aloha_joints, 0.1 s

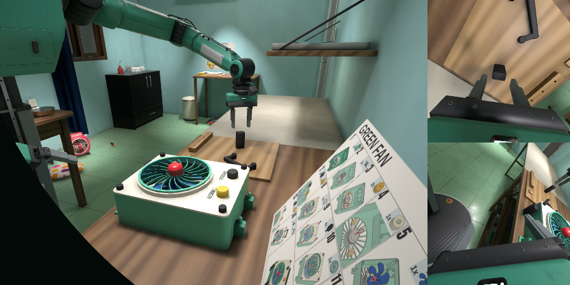R joints -21 6 -17 126 -126 91 -121, 268 -3 863, -13 81 -57, 60 52 61, 110. L joints 27 79 -49 94 78 -69 -34, 469 587 873, 1 0 -100, -73 -68 -1, 50. Torso joints 730. Base. Camera 894 -204 1153, -53 76 -37, 82 57 -1
[0.473, 1.381, -0.853, 1.633, 1.360, -1.203, -0.600, 0.46, -0.358, 0.102, -0.298, 2.193, -2.201, 1.593, -2.116, 1.00, 0.730, 0.000, 0.000, 0.000]

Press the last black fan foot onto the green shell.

[0.462, 1.345, -0.863, 1.594, 1.342, -1.194, -0.593, 0.46, -0.358, 0.102, -0.298, 2.192, -2.201, 1.593, -2.115, 1.00, 0.730, 0.000, 0.000, 0.000]
